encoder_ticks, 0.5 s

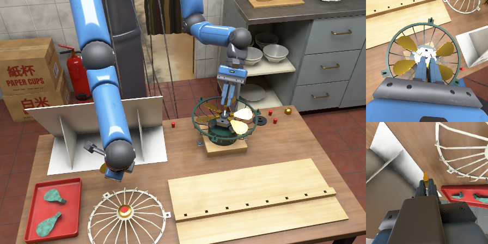R joints 20 42 35 -4 -111 -62, 497 -383 102, -54 12 -83, 53 -71 -45, 11. L joints -8 5 105 26 -86 134, 524 52 172, 31 -49 -81, -85 -53 0, 11. Torso joints 835. Base. Camera 1167 -622 901, -60 45 -67, 61 80 -1
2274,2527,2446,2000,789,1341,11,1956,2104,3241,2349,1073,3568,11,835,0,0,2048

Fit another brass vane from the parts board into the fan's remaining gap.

2274,2529,2444,2000,789,1341,0,1963,2096,3215,2356,1105,3552,1,835,0,0,2048
